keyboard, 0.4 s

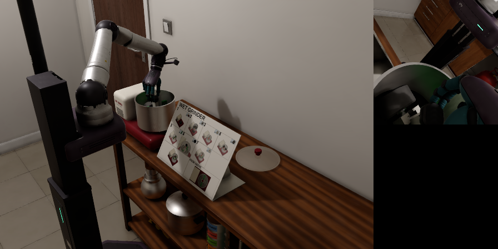R -187 821 1726, -1 100 0, -42 -1 -91, 44, tips 15 17 124, 24 77 125, 6 76 125, -10 40 66, -22 39 60. Base. Camera 1054, -1 50 87, 100 3 0

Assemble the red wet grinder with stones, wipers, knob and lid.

> d1 s1 e23 x5 thumb 0 1 0 index 0 1 0 middle -1 2 0
